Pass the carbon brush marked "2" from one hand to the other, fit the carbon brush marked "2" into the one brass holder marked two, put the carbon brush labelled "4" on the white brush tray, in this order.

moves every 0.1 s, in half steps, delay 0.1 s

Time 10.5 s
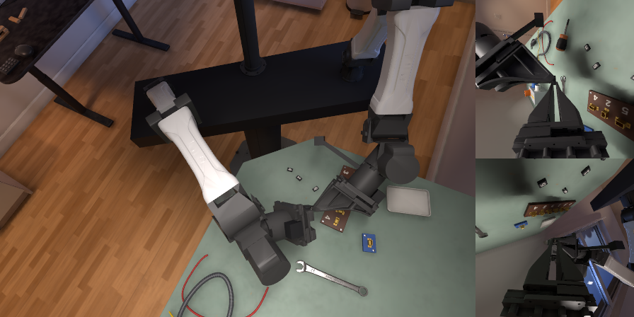C565 R519653286586544527489464593011 L519657283436548440515585551005

hold
R499502498
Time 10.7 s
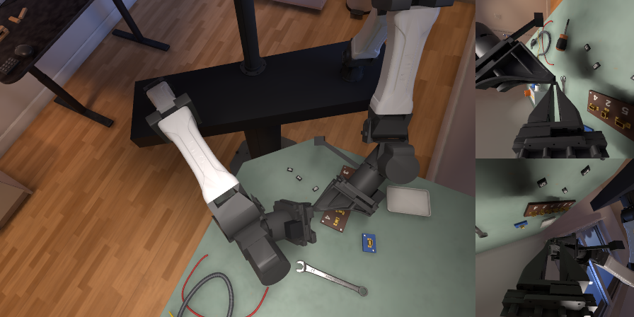C565 R519653286586544527489464593022 L519657283436548440515585551005

R490502499 L506498499
R472502496499500498500 L515492498
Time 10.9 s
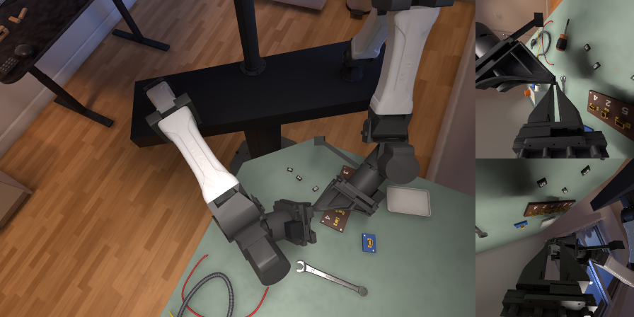C565 R519653285586544527489464593022 L519657283436548440515585551005

R450504498495504503508 L521492499503496493500
R428502497489512509500 L520496502511488484500
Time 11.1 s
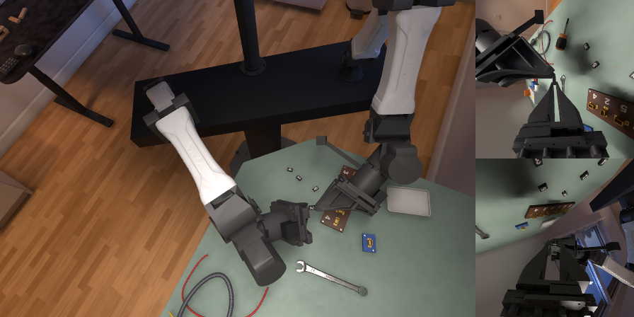C565 R514655285585545526490464593030 L521657283438550440515584553005

R413494495483522515517 L519502505520480471500
R403486491476534519500 L524506504527474463500
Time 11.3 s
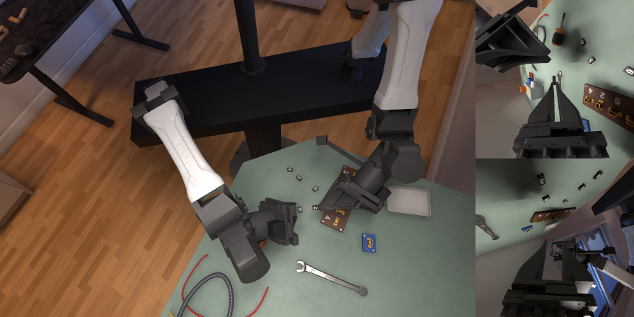C565 R506655285584551518499468595047 L523658284446559440519578560005

R399484489474542523515 L524510509530476456500
R399488489476544522500 L525516510529478452500
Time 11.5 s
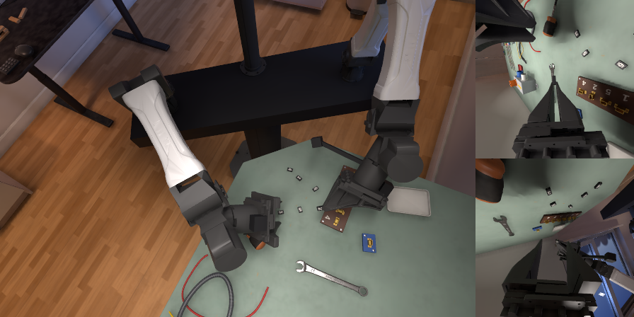C565 R495653284581558502514478596062 L525659284461572442524568569005

R411492489478542518510 L527518509529480447500
R423500493483538515500 L527514509525482445500
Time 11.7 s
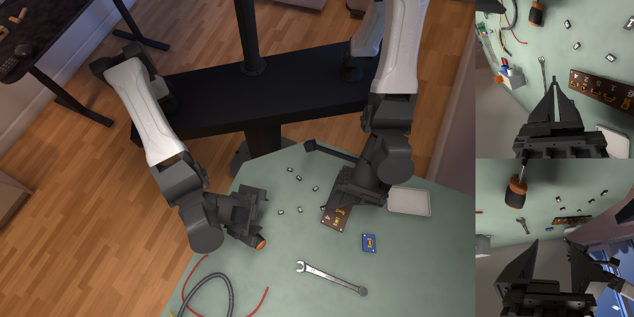C565 R485652282575563482532489594072 L529662286484585450531553579005

R441500496487530510503 L526510508522484444500
R458498497491520505500 L527512507521488443500
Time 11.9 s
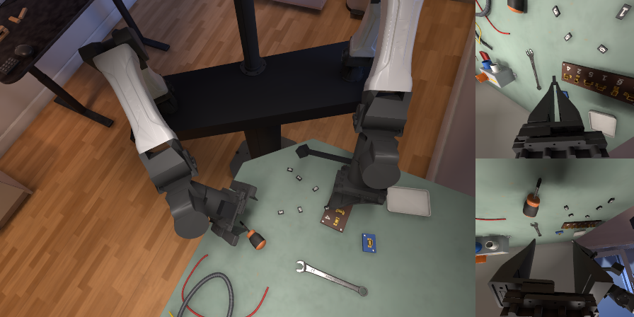C565 R481652282572565475540492592075 L531662286498589454534544583005

R475494497494512501500 L526512505519492439500
R490492495496506500500 L526510505516496439500
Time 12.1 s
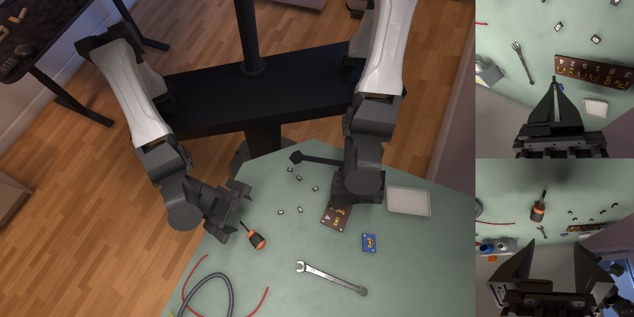C565 R478652282570565470544494590075 L534664287523590462541527587005

L524508504513498441500
L523508503511500442500
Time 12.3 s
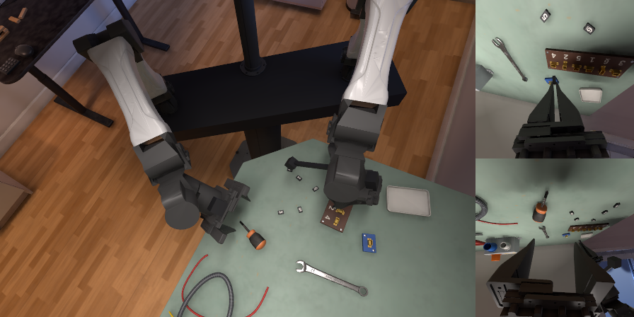C565 R478653282569565470544494590075 L536664287537586465544517588005

L520510502509502445500
L517514501506504452500
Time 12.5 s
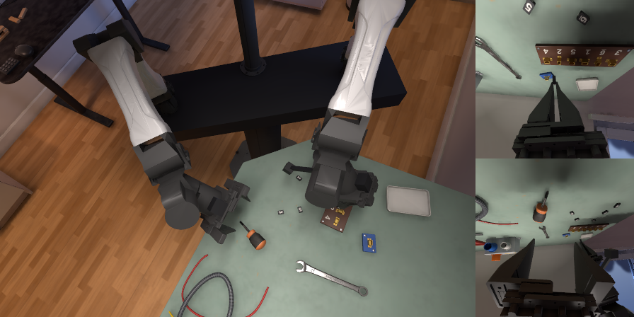C565 R478653282569565470544494590075 L538665287552579468547505588005

L513520502504504465500
L508528502502504480500
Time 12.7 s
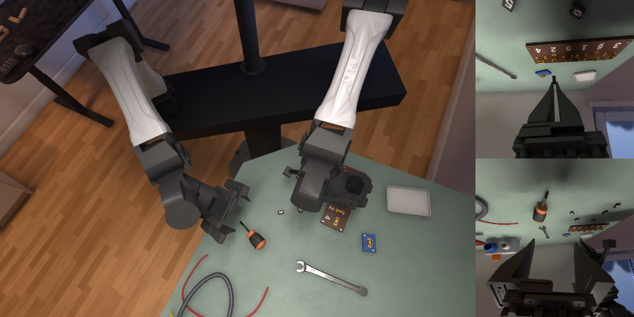C565 R478653282569565470544494590075 L540667288562572468548497588005

L504526500501502490500
hold
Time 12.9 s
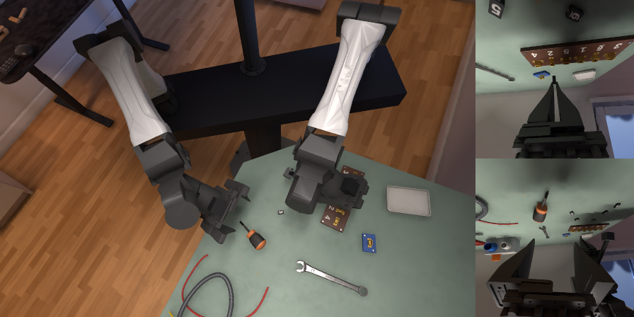C565 R478653282569565470544494590075 L541669288564570468549495587005

hold
L498504501
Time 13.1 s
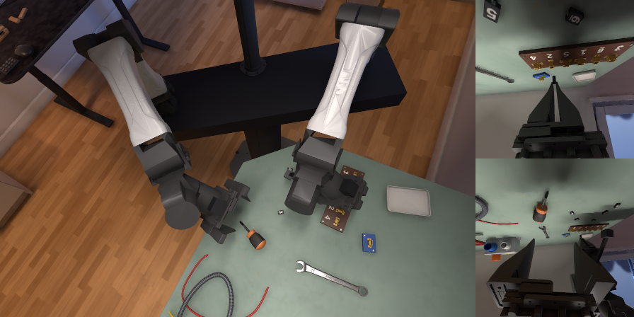C565 R478653282569565470544494590075 L541669288564569468549495587005

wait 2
L497510499499500498500
L496518498497500495500
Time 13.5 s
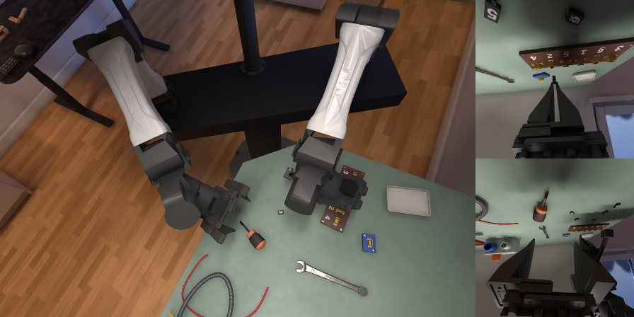C565 R478653282569565470544494590075 L540670288565569467549496587005

L499520498
L502518499
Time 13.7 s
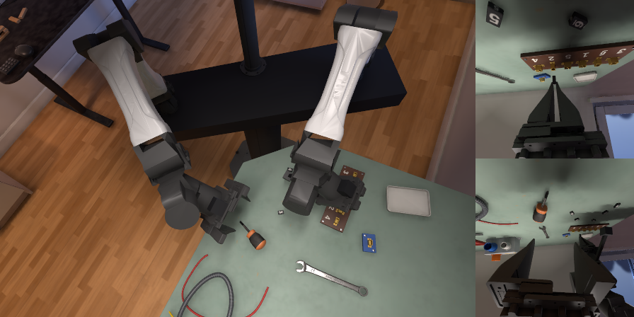C565 R478653282569565470544494590075 L540672287566568467548495587005

L500512500
L497508502
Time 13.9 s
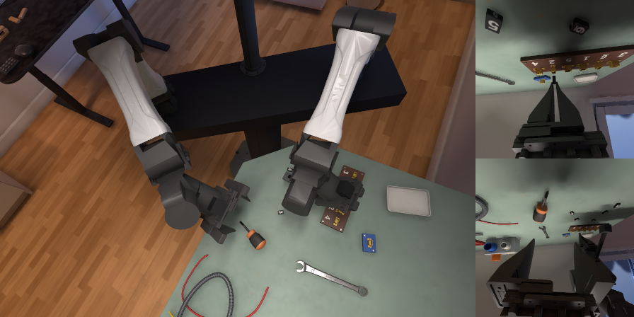C565 R478653282569565470544494590075 L540673287566568467549496587005

L501506502
hold
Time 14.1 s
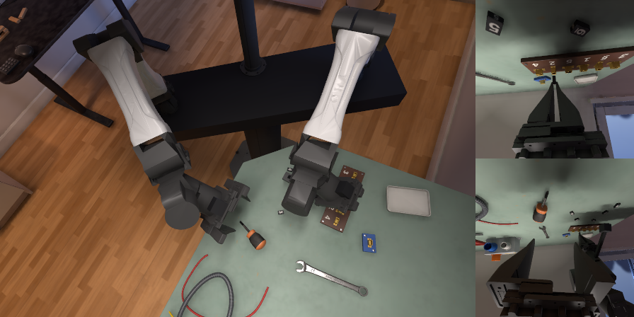C565 R478653282569565470544494590075 L540673287566568467549496587005

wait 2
L504508500
L509512499
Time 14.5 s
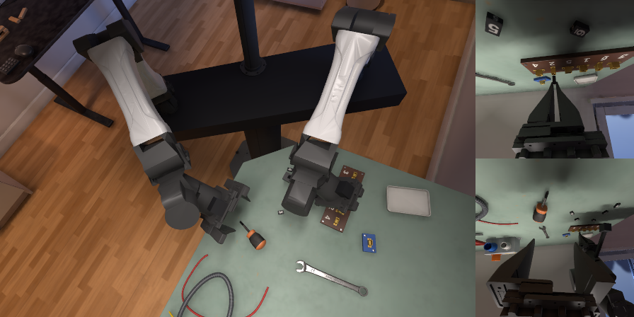C565 R478653282569565470544494590075 L540673287566568467548496587005

L505512501501500497500
L505512501
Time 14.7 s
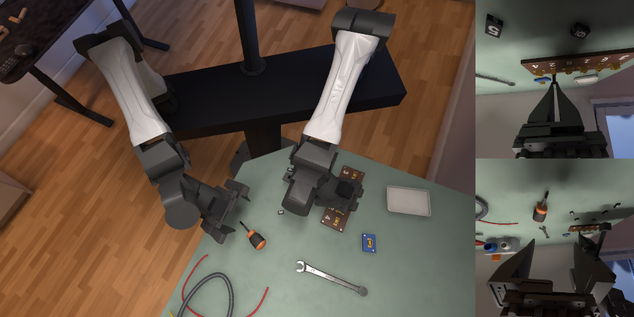C565 R478653282569565470544494590075 L541674287566568467549496587005

L504512500
L505514501
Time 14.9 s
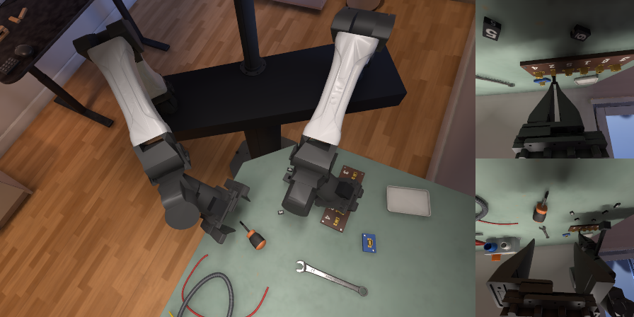C565 R478653282569565470544494590075 L541674287566567467549496587005

L505518501
L504518502
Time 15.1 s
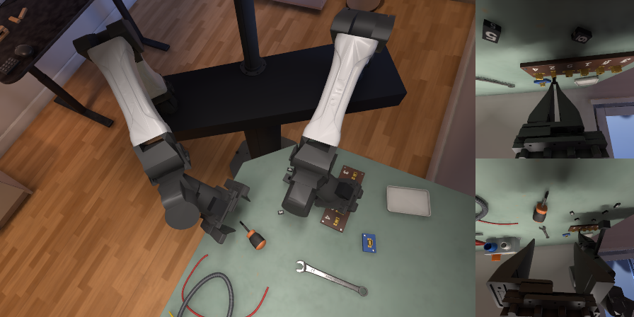C565 R478653282569565470544494590075 L541675287566567467548496587005

L504516502
hold
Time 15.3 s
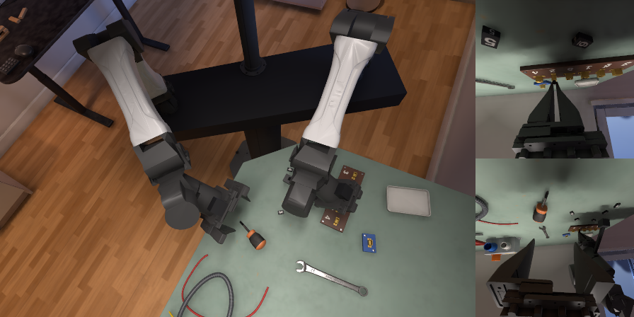C565 R478653282569565470544494590075 L541676287566567467548496587005

L507510503502498499500
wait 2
L504510502502500499511
hold
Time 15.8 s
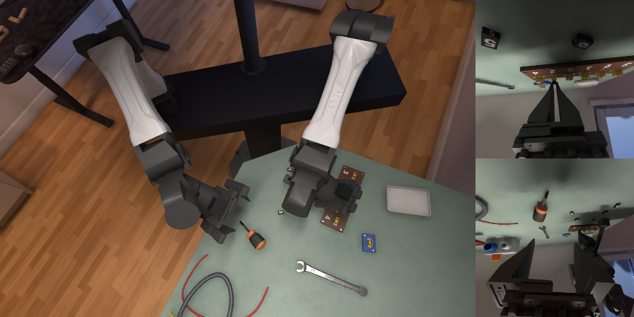C565 R478653282569565470544494590075 L541676287566567467548496587016

hold
hold
